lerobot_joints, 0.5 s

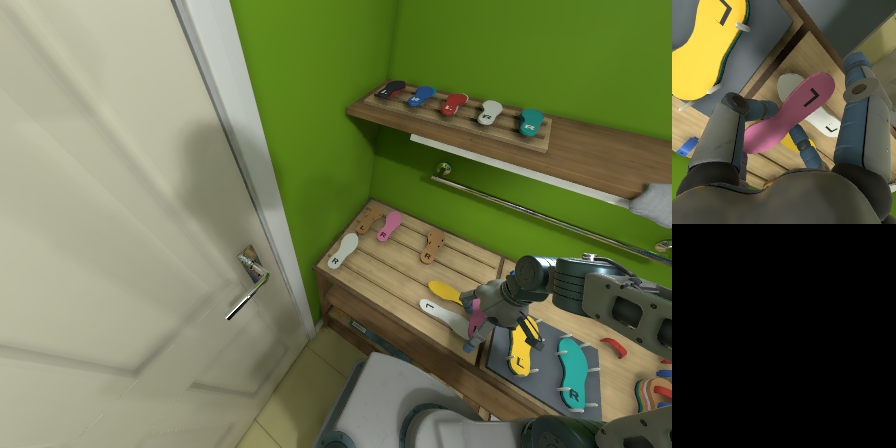R joints 56 -84 2 136 1 39 -60, 397 -17 846, 4 0 -100, 6 100 0, 28, tips 0 -24 156, 101 0 154, 0 23 156, -100 0 154. Torso joints 526. Base. Camera 4 205 1494, 53 35 -77, 55 -83 0
{"j1.pos": 56.1, "j2.pos": -83.7, "j3.pos": 2.4, "j4.pos": 136.1, "j5.pos": 1.2, "j6.pos": 39.4, "j7.pos": -60.0, "grip.pos": 18, "thumb_x.pos": 0.0, "thumb_y.pos": -24.0, "thumb_z.pos": 156.0, "index_x.pos": 101.2, "index_y.pos": 0.0, "index_z.pos": 154.0, "middle_x.pos": 0.0, "middle_y.pos": 23.2, "middle_z.pos": 155.6, "ring_x.pos": -100.0, "ring_y.pos": 0.0, "ring_z.pos": 154.2, "t1.pos": 526.5, "forward.pos": 0.0, "left.pos": 0.0, "turn_left.pos": 0.0}

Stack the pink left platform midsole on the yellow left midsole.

{"j1.pos": 67.5, "j2.pos": -73.7, "j3.pos": 0.9, "j4.pos": 136.4, "j5.pos": 1.0, "j6.pos": 39.2, "j7.pos": -81.2, "grip.pos": 8, "thumb_x.pos": 0.0, "thumb_y.pos": -16.3, "thumb_z.pos": 152.3, "index_x.pos": 97.3, "index_y.pos": 0.0, "index_z.pos": 155.6, "middle_x.pos": 0.0, "middle_y.pos": 10.0, "middle_z.pos": 149.6, "ring_x.pos": -96.7, "ring_y.pos": 0.0, "ring_z.pos": 155.7, "t1.pos": 526.5, "forward.pos": 0.0, "left.pos": 0.0, "turn_left.pos": 0.0}
